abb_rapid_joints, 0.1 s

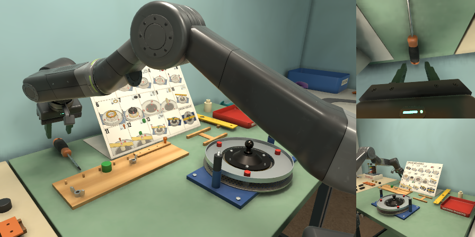R joints 10 72 30 -15 51 30, 869 -255 920, 41 -27 -87, 55 84 -1, 48. Torso joints 464. Base. Camera 320 348 1239, 24 -91 -34, -96 -27 2
MoveAbsJ [10.2,71.9,30.3,-14.7,51.3,29.6], vmax, fine, tool0;
g_MoveTo 48.2;
Set_torso [464.3];
Set_base [0.0,0.0,0.0];

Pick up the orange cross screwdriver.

MoveAbsJ [10.5,73.5,28.9,-14.7,50.6,29.7], vmax, fine, tool0;
Set_base [0.1,-0.1,0.0];
